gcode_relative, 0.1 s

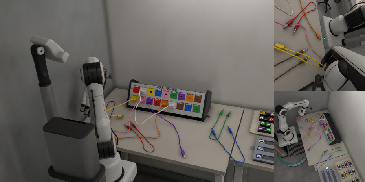R 396 271 88, 12 46 -88, -77 -52 -38, 19, tips 24 41 154, 23 99 160, 9 62 106, -14 57 94, -31 56 85. Base. Camera -1021 -692 1178, 79 36 -50, 38 -92 -7

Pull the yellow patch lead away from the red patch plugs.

G91 G1 X-0.7 Y-2.6 Z4.3 A0.0 B0.0 C0.0 S17.3
M100 (index) 0.0 -1.9 -1.0
